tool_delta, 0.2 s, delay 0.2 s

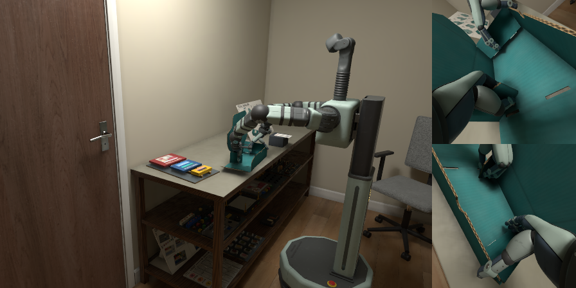R 291 585 1816, 26 97 -5, -95 26 17, 81, tips 15 -18 100, 17 93 102, 3 94 103, -9 92 101. L 152 619 1697, 0 100 1, -18 2 -98, 0, tips 16 -27 103, 18 -37 104, 4 -35 104, -10 -34 100. Base. Camera 1413, 1 29 96, 100 -2 0

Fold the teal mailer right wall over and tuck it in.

R491494500528501504500t498499498i500505497m500504497r500505497 L500500502499501500500t502466481i496521486m501510493r500500500 B500500500
